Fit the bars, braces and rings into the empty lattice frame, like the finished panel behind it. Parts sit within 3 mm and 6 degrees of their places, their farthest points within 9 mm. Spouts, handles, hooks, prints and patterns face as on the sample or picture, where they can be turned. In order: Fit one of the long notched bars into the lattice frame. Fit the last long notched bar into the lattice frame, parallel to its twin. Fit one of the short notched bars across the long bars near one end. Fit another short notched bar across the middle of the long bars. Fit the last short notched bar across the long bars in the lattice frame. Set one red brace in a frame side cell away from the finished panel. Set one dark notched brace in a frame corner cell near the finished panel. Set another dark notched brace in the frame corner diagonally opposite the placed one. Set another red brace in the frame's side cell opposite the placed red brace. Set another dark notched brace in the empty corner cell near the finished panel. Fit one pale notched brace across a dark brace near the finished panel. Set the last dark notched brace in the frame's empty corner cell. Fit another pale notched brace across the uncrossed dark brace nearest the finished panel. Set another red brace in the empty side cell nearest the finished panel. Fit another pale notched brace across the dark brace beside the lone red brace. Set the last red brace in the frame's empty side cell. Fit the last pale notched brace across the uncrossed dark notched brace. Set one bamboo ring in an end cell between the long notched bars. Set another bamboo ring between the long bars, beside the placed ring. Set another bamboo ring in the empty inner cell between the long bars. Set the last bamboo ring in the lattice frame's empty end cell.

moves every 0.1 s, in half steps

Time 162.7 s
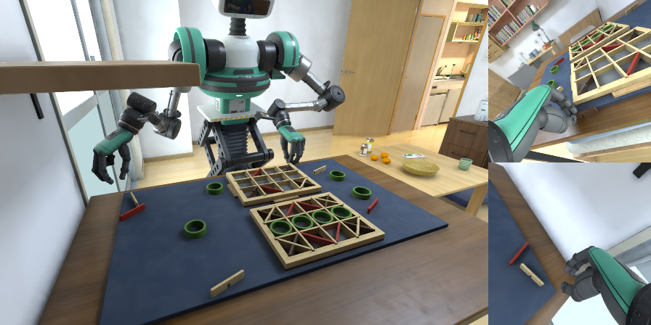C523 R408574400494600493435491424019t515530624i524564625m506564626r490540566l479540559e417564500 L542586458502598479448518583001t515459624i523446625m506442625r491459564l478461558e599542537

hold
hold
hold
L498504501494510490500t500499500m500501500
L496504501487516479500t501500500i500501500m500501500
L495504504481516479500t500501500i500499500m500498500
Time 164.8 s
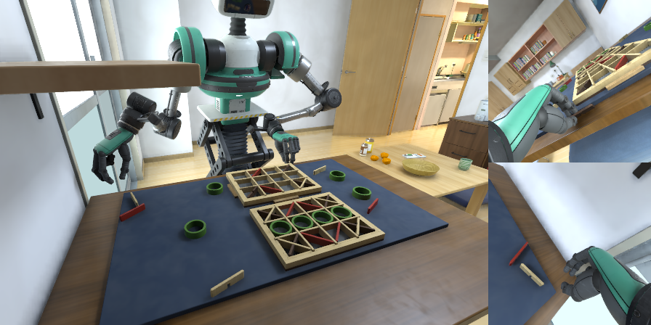C523 R408574400494600493435491424019t515530624i524564625m506564626r490540566l479540559e417564500 L541588459521583448467556576002t515463625i524447626m507446626r490460566l479461560e597544542

Li499502498
Lt501491498i499504499r500500497l501500497
Lm500504499r500500497l501499497
hold
Li499505498m500504498r500500497l500500498
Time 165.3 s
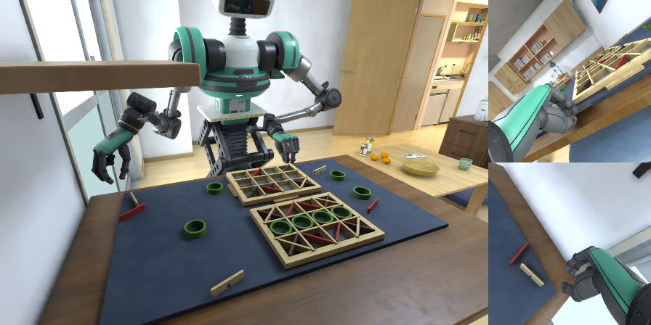C523 R408574400494600493435491424019t515530624i524564625m506564626r490540566l479540559e417564500 L541588459521583448467556576001t515461625i524446626m506445626r490460562l479460555e597544542

Lr500499497l500500498
hold
Lt501491497i499505498m500504498l500499498
L500496503t501490496i499506498m500505498r500499499
L500492503t501489496r500499498
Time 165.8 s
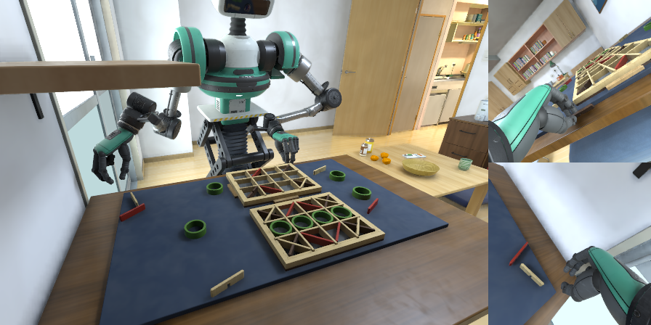C523 R408574400494600493435491424019t515530624i524564625m506564626r490540566l479540559e417564500 L541587460521583448467556576001t515461624i524446626m507445625r490459558l478459552e598544542

L500486503l500499499
L500480503r500499499
L501474502
L509470498
L518468490r499499499
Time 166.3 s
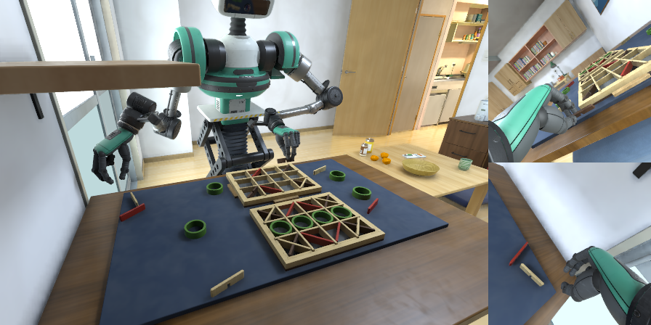C523 R408574400494600493435491424019t515530624i524564625m506564626r490540566l479540559e417564500 L542582460521583449467556576000t515461624i524446626m507445626r490458557l478459551e599542543

L527468482
L536472471e523468496
L538476464e522468491
L526486475
hold
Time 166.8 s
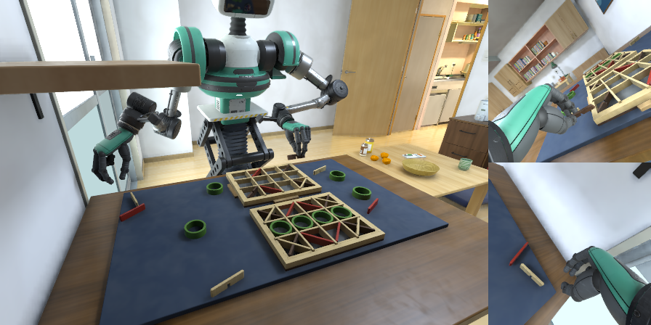C523 R408574400494600493435491424019t515530624i524564625m506564626r490540566l479540559e417564500 L550576453521583449467555576000t515461624i524446626m507445626r489457556l478459551e603536542

hold
hold
R517498495500496494500t501502500i500499500m500498499 L491496489498500507500
R536500490499492487500t501506498i500497499m500496498r500501498l500500499 L483492478498502515500
R558500484500488479500t500500501i500499500m500499500r501500500l500500501e501504483 L473488463496502525500
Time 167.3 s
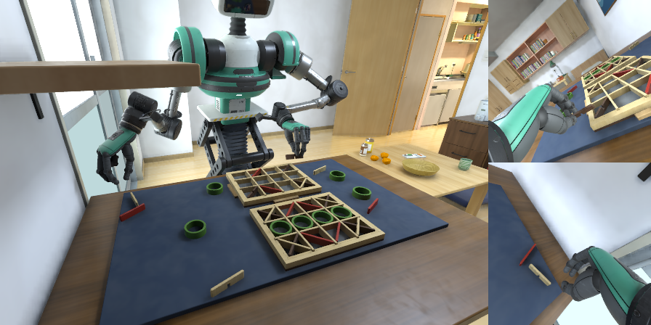C523 R414575399501600493438495422014t515533623i524562625m506562624r490540565l479540559e418564499 L547574450514584447463554576000t515461624i524446626m507445626r489457556l478459551e603536541

R573500481499484472500t500498501r500500501e490500480 L466484453491502532500
R579498478499480469500i500501501r500500501e499502477 L461482447491504535500
R579500478499480469500e516506478 L459482448492504536500
R578498479499480469500 L459482448491504538500t502490497
R573500481498482467500 L461484447491504538500
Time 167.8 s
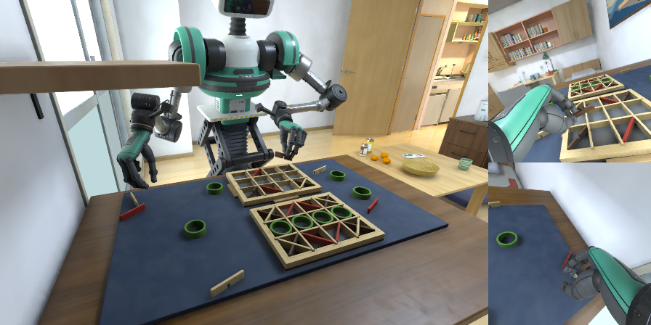C523 R436574394529596496453510412018t515530625i524563626m506563625r490540566l479539560e420565493 L536570435485579440449546573001t515461624i524446626m507445626r489457556l478459551e600540533

R568498480498482467500e500502482 L461486447491502535500
R566498481499480469500e488498481 L459486448491502535500e481516469
R562498483501480467500e503500482 L459484448492504536500e481514469
R561496481499482466500 L459484448492504536500e478514472
R559496482498482467500 L461484447489504536500e473520473
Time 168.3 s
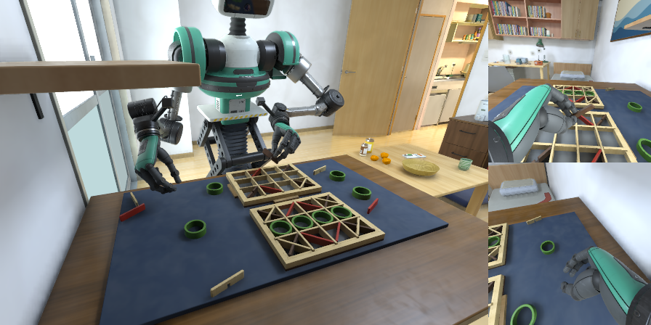C523 R454573389556583503474521406018t515530625i524563626m506563625r490540566l479539560e422566488 L524565421459565436438532572001t515461624i524446626m507445626r489457556l478459551e594545525

R555496484499482469500 L459486448489502536500e471522473
R551494485499482469500 L459486448492502536500
R548492485498480467500e504498480 L459486448492504536500
R546490486498480467500e490494480 L459486448491504535500
R543490486499482469500e497496479 L459488448491502535500
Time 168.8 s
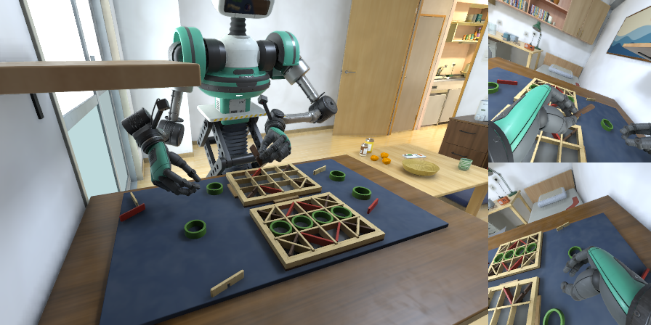C523 R469571386576563515498524403018t515530625i524563626m506563625r490540566l479539560e425566482 L512561406439542433432517572001t515461624i524446626m507445626r489457556l478459551e585550517

R541490486499482469500 L458488446492502536500
R539488487499482469500 L458488446492504536500
R536484490499482469500 L457488448491504535500
R533482489499482469500 L458488449491502535500e423532488
R530480489499482469500 L467490460493500528500e428528494
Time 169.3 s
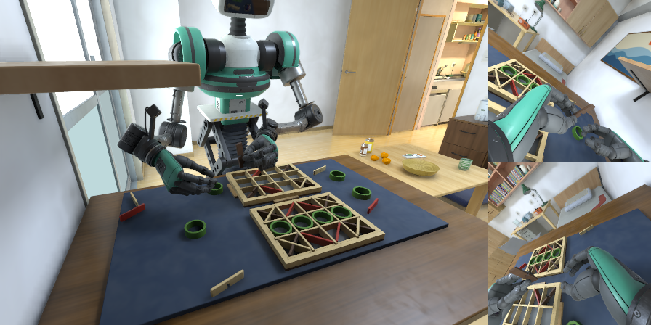C523 R478567383587542527520522404018t515530625i524563626m506563625r490540566l479539560e429566475 L501557393428517433432501573001t515461624i524446626m507445626r489457556l478459551e569557511

R527480492499482469500 L479494473495500518500
R525476492499480469500 L491498487498500510500
R525474492499480469500e509490465
R520470493499482469500e499488466 L500498500
R516468494499482469500e506488468
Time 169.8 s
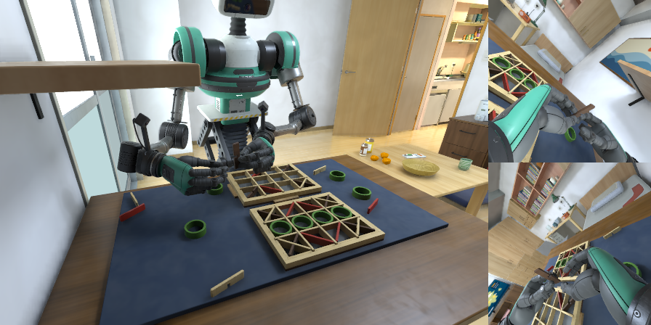C523 R486558381589513545543511411018t515530625i524563626m506563625r490540566l479539560e433564466 L499556389427509432432496573001t515461624i524446626m507445626r489457556l478459551e562559510

R513464494499482469500e516488464
R513464494498482470500
R510470496497486476500 L500500500
R506478498500490484500
R502488499501496492500
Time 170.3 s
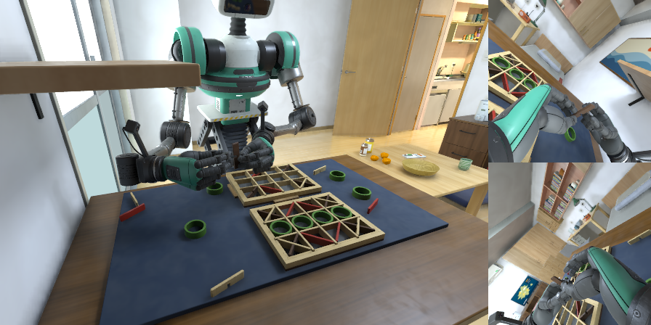C523 R488550380583495556556500417018t515530625i524563626m506563625r490540566l479539560e438561458 L498556389427509432432496573001t515461624i524446626m507445626r489457556l478459551e562559510

hold
hold
hold
R504500505503502500500
R509500511
R513498515503502500500
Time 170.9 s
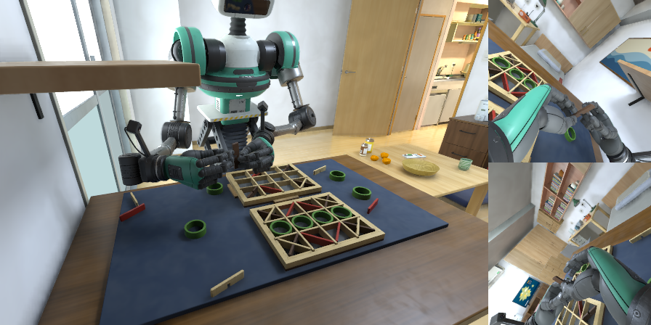C523 R489550382584494555555500416018t515530625i524563626m506563625r490540566l479539560e438562459 L498556389427509432432496573001t515461624i524446626m507445626r489457556l478459551e562559510

R517496517e495508518
R518498514e488506516
R515500511t500504500i500496500m500497500e488504511 Lt502489496
R509498508t500506500i500494500m500495500
Rt500506500i500494500m500495500
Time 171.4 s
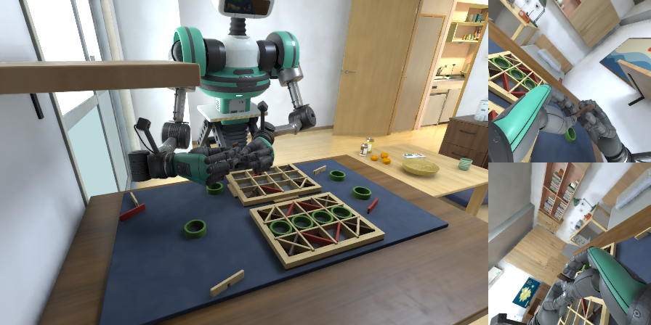C523 R493550385584494554554501416010t515534625i524559626m506559625r490540566l479539560e436563463 L498556389427509432432496573000t515461624i524446626m507445626r489457556l478459551e562559510

R501500502t500506500i500494500m500495500
Rt500506500i500494500m500495500
Rt500506500i500494500m500495500
Rt500501499i500498499m500495500
Rt500509497i499495498m500497498l500500499
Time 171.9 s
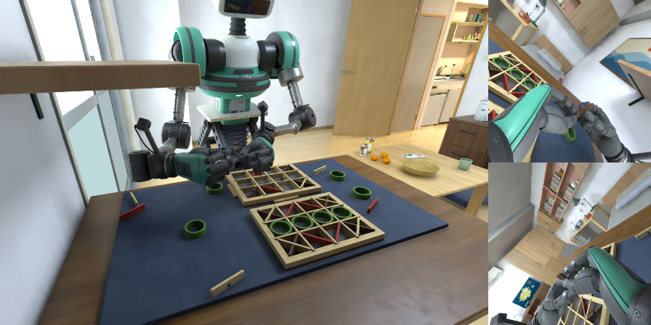C523 R493550385584494554554501416002t515537625i524553627m506554626r490540566l479539560e437563463 L498556389427509432432496573000t515461624i524446626m507445626r489457556l478459551e562559510

Rt501516494i498492496m500495496r500500497l500500497
Rt502523491i498493496m500494495l501500497
Rm499495497r500500497
Rr500500497l501501498 Lt502492498i499504499m499505498
Rt502519493i498491496m499494497l501500498 Lt501497499i499502499m500501499
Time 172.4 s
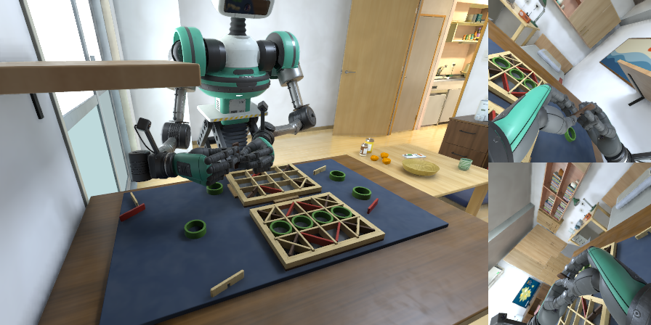C523 R493550385584494554554501416000t515539624i524554626m506554625r490540562l479540557e437563463 L498556389427509432432496573001t515461624i524446626m507445626r489457556l478459551e562559510

Ri498490496m500493497r500500497l500500498 Lt500501500i500500499m500499500
Rr500500497l500500498 Lt500501500i500499500m500498500
Lt500502500i500498500m500498500
Rr500501497l500501498 Lt500502500i500498500m500497500
Lt500506500i500493500m500494500r500501501l500501501
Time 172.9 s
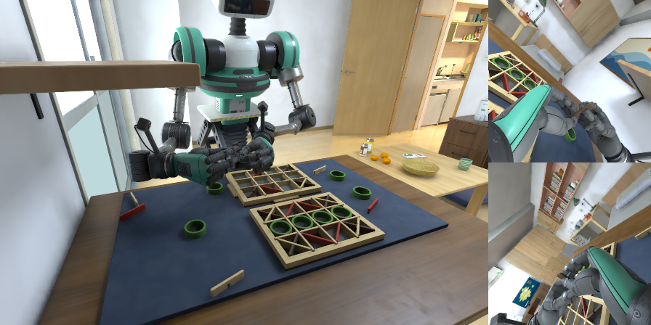C523 R493550385584494554554501416000t515539624i525554626m507554625r490541558l479541553e437563463 L498556389427509432432496573007t515464624i524443626m507442626r489457556l478459551e562559510

Lt500507500i500492500m500493500r501503503l500501504
Rr500501499l500501498 Lt500505500m500495500r500502506l500501503
Lr500501504l501502504
Lt500501500r500500503l501501504
Rr499501499 Lr500500502l501501504
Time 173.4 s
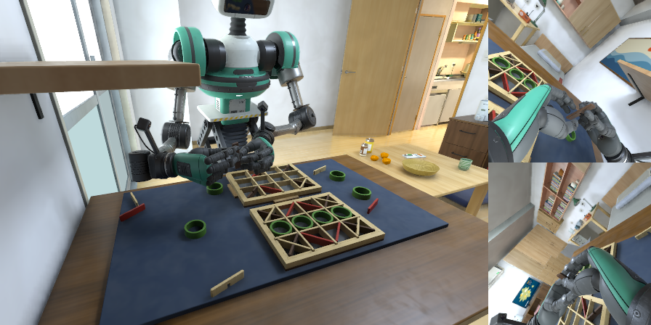C523 R493550385584494554554501416000t515539624i525554626m507555625r490542557l478542551e437563463 L498556389427509432432496573019t515470624i524436626m507436626r490460562l478461557e562559510

Lr500500502
L503498503r500500502
L508498506r500500502l500500501
L517498517r500500502
L525496523r500500502
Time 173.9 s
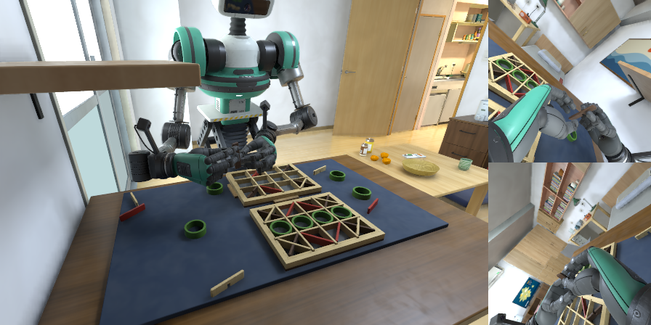C523 R493550385584494554554501416000t515539624i525554626m507555625r490542556l478542551e437563463 L501556392427509432432496573019t515470624i524436626m507436626r490460565l478461559e564560512

R501500504494496500500 L525498516503500495500
R502504509489490499500 L521500503508500488500
R501510513482484497500 L526502496515498481500
R502512517476478497500 L536504495521498476500e557454468
R503512519473476497500 L543506494523498472500e559448467
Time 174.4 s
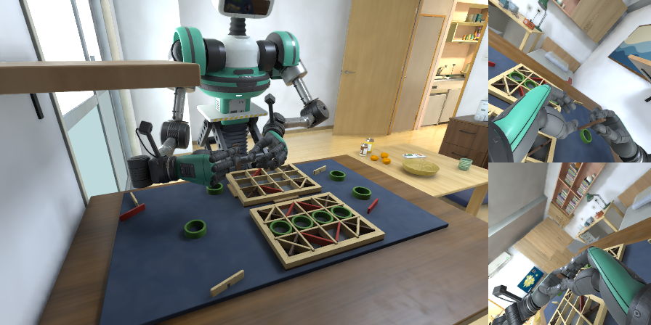C523 R493552388577500564563490423000t515539624i525554626m507555625r490542556l478542551e437562459 L508557392430525433431497572019t515470624i524436626m507436626r490460566l478461559e575554509

R503512519470476497500 L546506494522498470500e550448469
R502512520470476497500 L549508495525498470500
R502512520473476497500 L551508495525498470500
R502512520473474497500 L556510494523498472500
R503512521472474498500t503518493i497489496r500501500e496482471 L557510492523498472500
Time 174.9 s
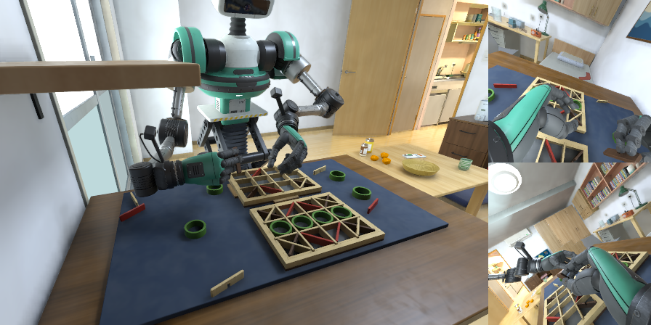C523 R493556394561516578578470445000t515539624i525554626m507555625r490542556l478542551e438557452 L521560391442555440429501570019t515470624i524436626m507436626r490460566l478461559e585541503

R503512521472476498500e487482474 L561512491525496470500
R503512521473476497500e484480476 L563512493525496470500
R503510521472476495500e487480477 L566512493523498472500
R503510521472476495500e489482478 L570514492523498472500
R503512521472476498500e487482479 L573516489523498472500
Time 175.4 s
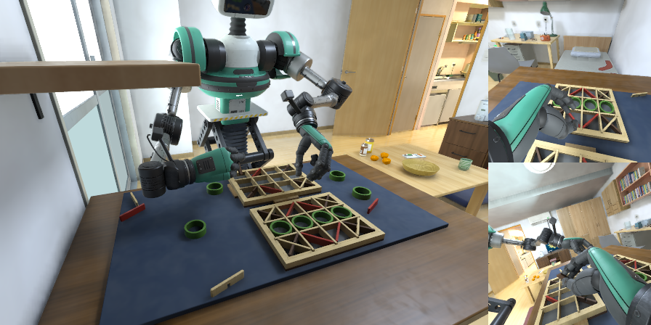C523 R493560400542537583587456476000t516539625i525553626m507554625r490543556l478542551e435552445 L542565389464582456428505569019t515470624i524436626m507436626r490460566l478461559e590531498

R504512523472476498500e488482481 L576518489523498472500
R504510523473476497500e488484484 L579518489523498472500
R503510524473476497500e490484485 L581518490522496470500
R503510524472476495500e488486486 L586520488523496469500
R501512523472476495500e487486488 L587522487523496472500
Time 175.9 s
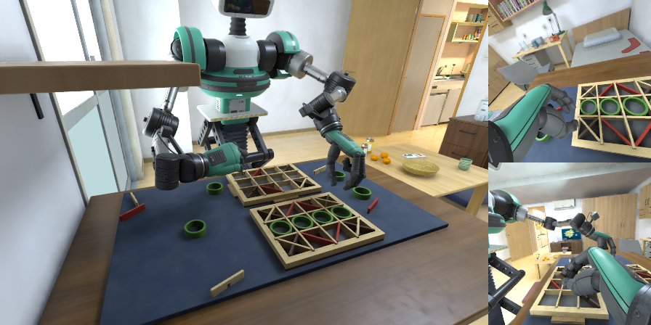C523 R493564406524558578587451509000t516539625i525553626m507554625r490543556l478542551e432548441 L565572387489596475428509568019t515470624i524436626m507436626r490460566l478461559e591524494

R501514523473476497500e487486488 L590520487523498472500
R504510523473476497500e485486489 L590516487523498472500
R503510524472476498500e484486490 L577516491517498477500
R503512524470476497500e482486492 L551520495512498484500
R501510526472476495500e482484492 L527510497
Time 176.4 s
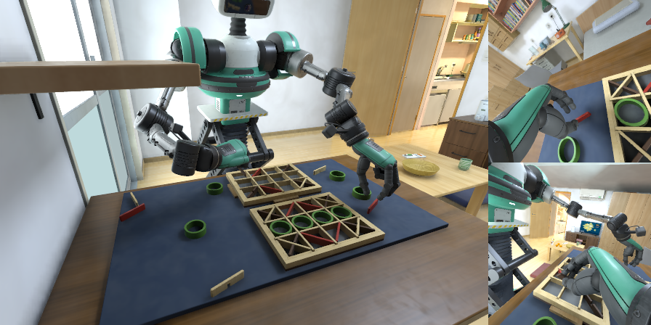C523 R493569412510576564580456540000t516539625i525553626m507554625r490543556l478542551e427544438 L585577385508599491428512569019t515470624i524436626m507436626r490460566l478461559e588520489

R503512527473476497500e481484493
R503512527473476497500e479482492
R501510526473476497500e479480492
R501506526473476497500e479480492 L500500500
R501502526473476497500e482486495
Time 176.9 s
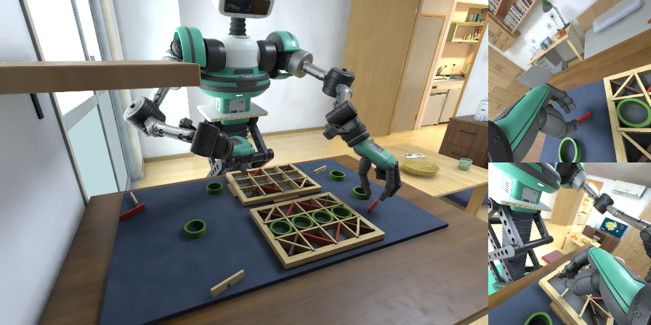C523 R493572418499590544567467567000t516539625i525553626m507554625r490543556l478542551e422539436 L585577385508599491428512569019t515470624i524436626m507436626r490460566l478461559e587520489

R501500526472476495500
R500504527472476495500
R501512528473476497500
R500518527475476498500
R500520521479482497500
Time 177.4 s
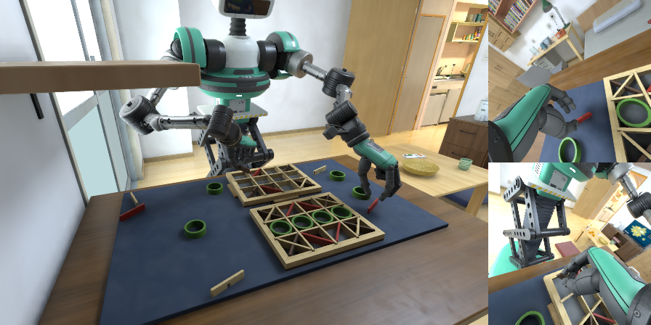C523 R493575424495598520548485586000t516539625i525553626m507555625r490543556l478542551e419539437 L585577385508599491428512569019t515470624i524436626m507436626r490460566l478461559e588520489

R501520513486488496500
R501512507493494498500
R500504503
hold
hold
R498502501496502501500
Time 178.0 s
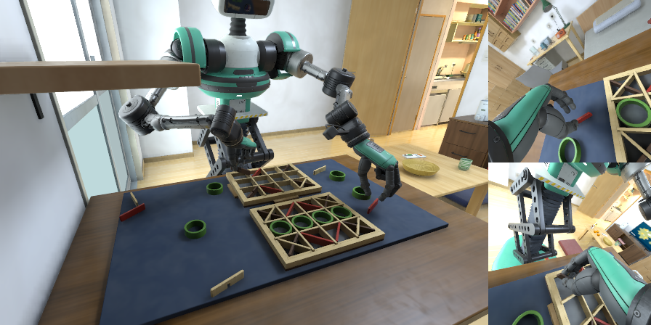C523 R493578425496599515545489589000t516539625i525553626m507555625r490543556l478542551e418539437 L585577385508599491428512569019t515470624i524436626m507436626r490460566l478461559e588520489

R500504503493504504500t504519493i496489495
R500506503494504502500
R500508500
R503506497
R506504498
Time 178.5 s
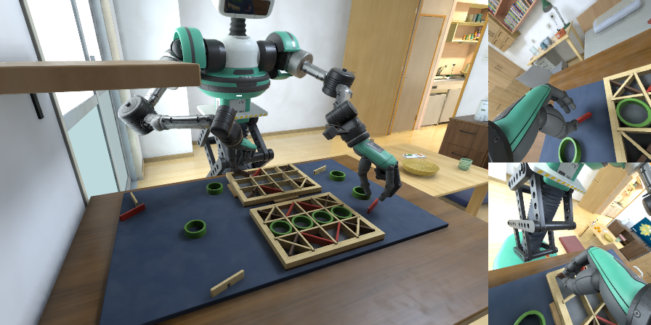C523 R493579425494599511547493588000t516539625i523554626m507554625r490543556l478542551e417539438 L585577385508599491428512569019t515470624i524436626m507436626r490460566l478461559e588520489

R503504500496500493500
R497506503494500487500
R494508502494502487500
R496510501494500490500
R498508501
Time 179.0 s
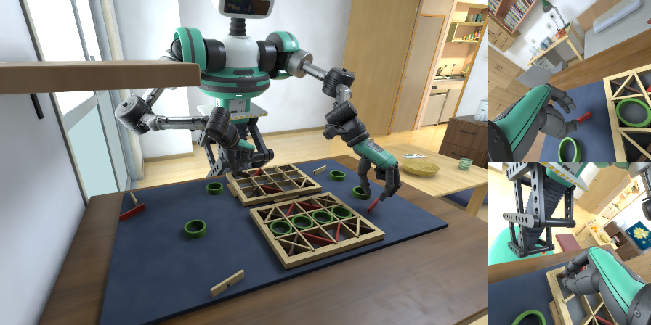C523 R493582425503600507546493588000t516539625i523554626m507554625r490543556l478542551e413539440 L585577385508599491428512569019t515470624i524436626m507436626r490460566l478461559e588520489

hold
hold
hold
R500504500
R500508500
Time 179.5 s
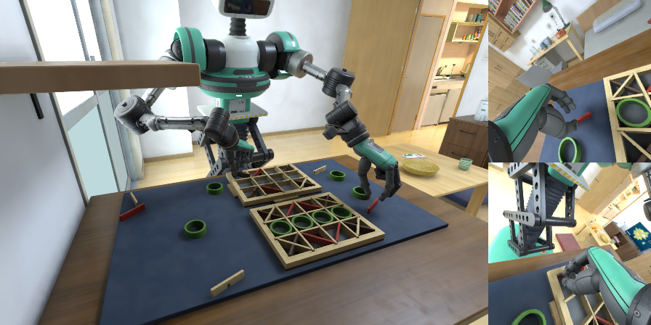C523 R493582425504600506546493588000t516539625i523554626m507554625r490543556l478542551e413540441 L585577385508599491428512569019t515470624i524436626m507436626r490460566l478461559e588520489

R500508500
hold
Rt502519493i498489496
hold
Rt502514495i499492497m499495498
R500500503t501505498i499497499m500498499
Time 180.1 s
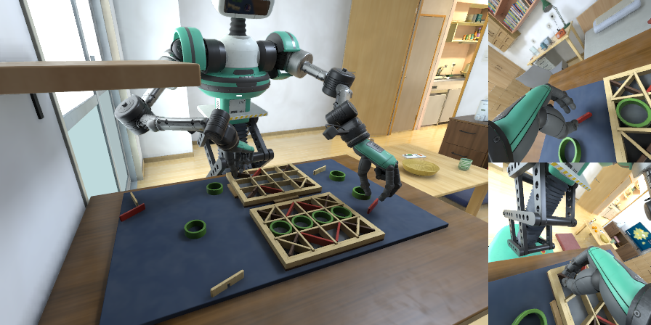C523 R493583425504600506546493588000t516539625i524553626m506554625r490543556l478542551e413540441 L585577385508599491428512569019t515470624i524436626m507436626r490460566l478461559e588520489

Rt500499500i500501500m500501500
Rt500499500i499502500
R500498500t500499500i500503500m500502500
Rt500499500i500504500m500503500
Rt500496499i500507500m500505500r500499501l500499501
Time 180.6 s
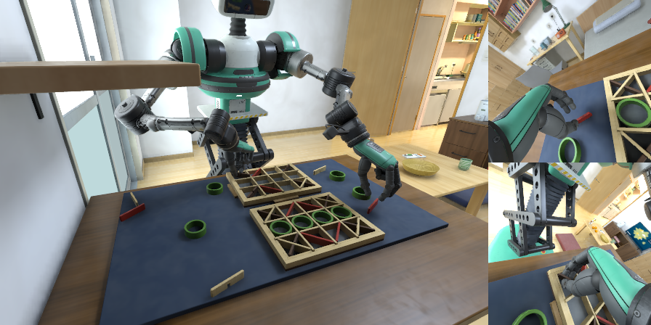C523 R493583425504600506546493588006t516536625i523556625m507557625r490543556l478542551e413540441 L585577385508599491428512569019t515470624i524436626m507436626r490460566l478461559e588520489

Ri500507500m500504500r500500503
Ri501507500r500498506l501498505
R501496502t499499500r500499504l501499503
R501482502i501503500r500497504l501499506
R500468500i500499500r500498503
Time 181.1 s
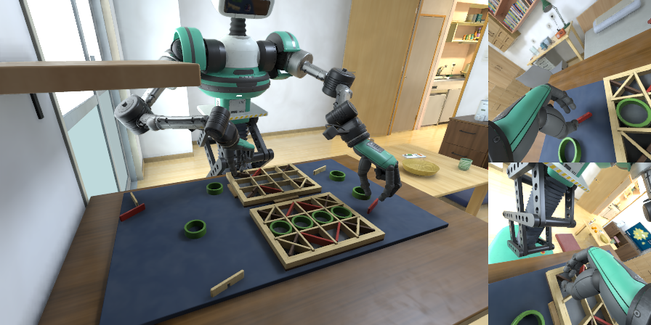C523 R493580425504600506546493588014t515533624i524563625m507561625r490540562l479539557e413539440 L585577385508599491428512569019t515470624i524436626m507436626r490460566l478461559e588520489

R501472492493498504500i500498500r500499503l500499504
R505488485485496508500i500497500l500500502
R510498481482496510500r500500502
R508500482482496510500r500501502
R504506489487498506500
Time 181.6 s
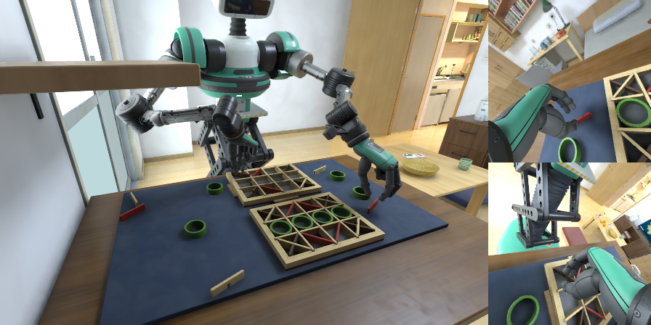C523 R495578421497600493543508590013t515533624i524560625m507561625r490540566l478539560e416538437 L585577385508599491428512569019t515470624i524436626m507436626r490460566l478461559e588520489

R502510496
R500514500
R498514501
R500516500
R500516500
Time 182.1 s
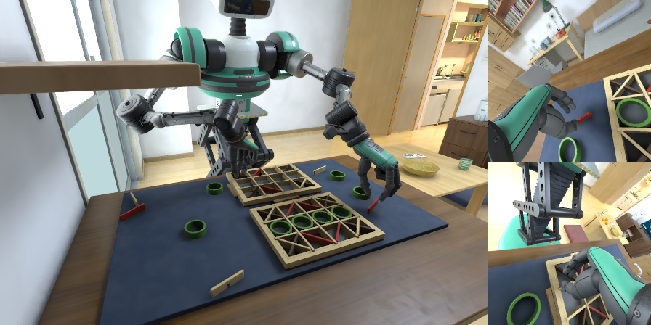C523 R495581421497600492543509590012t515533624i524559625m507560625r490540566l478539560e416538438 L585577385508599491428512569019t515470624i524436626m507436626r490460566l478461559e588520489

R500510500i500501501
R499508498i500502501
Ri500503502
Ri501504501m500501501
Ri501505502
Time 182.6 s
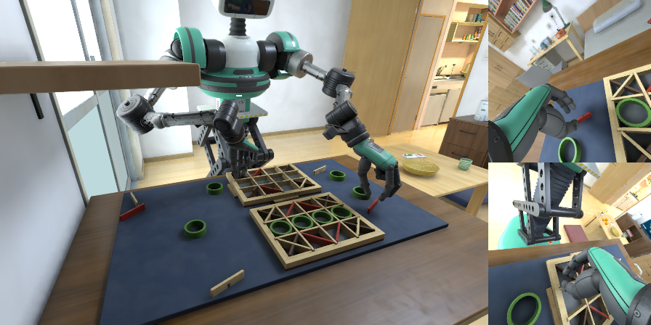C523 R495582420497600492543509590010t515533624i523557625m506560624r490540566l478539560e416538438 L585577385508599491428512569019t515470624i524436626m507436626r490460566l478461559e588520489

R498498501i501506501
R498488501i501506502m500502502
R501474502i501506501
R501466502i501502500
R500476500i500498499m500499499
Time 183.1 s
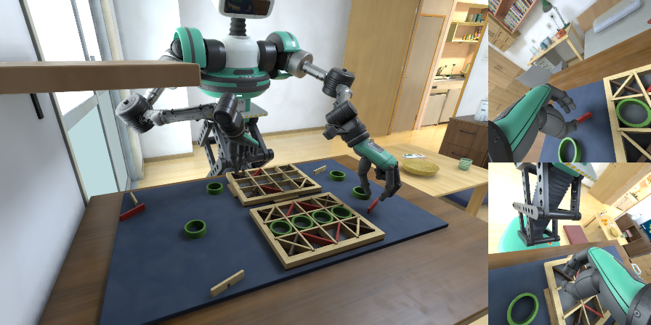C523 R495577421497600492543509590015t515533624i524564626m506561626r490540566l478539560e416537437 L585577385508599491428512569019t515470624i524436626m507436626r490460566l478461559e588520489

hold
Ri499498500
hold
hold
Re508512509
Re516530518
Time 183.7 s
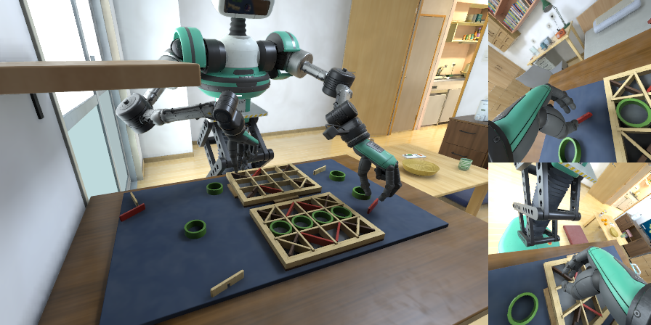C523 R495576420497600492544509590013t515533624i523561626m506560625r490540566l478539560e417538437 L585577385508599491428512569019t515470624i524436626m507436626r490460566l478461559e587520489

Re523540523
Re525542523
hold
hold
hold
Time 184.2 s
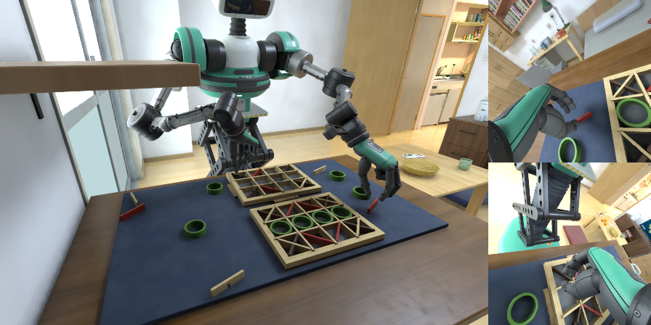C523 R495576421497600492543509590013t515533624i523561626m506560625r490540566l478539560e421545442 L585577385508599491428512569019t515470624i524436626m507436626r490460566l478461559e588520489

hold
R499496498500506500500t500498500i500501500m500502500
R499492498500516500500t500497500i500503500m500504500e486492502
R497494500502526499500t500497500e473488503
R494498500502534499500
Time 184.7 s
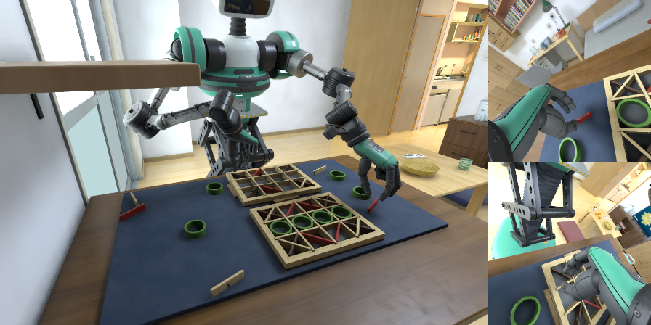C523 R494575420496600493553508585018t515531624i523563626m506563625r490540566l478539560e418544442 L585577385508599491428512569019t515470624i524436626m507436626r490460566l478461559e587520489

R493500498502538499500
R495498497502540499500
R493500498502540499500
R492500497502540499500
R490500495502538499500
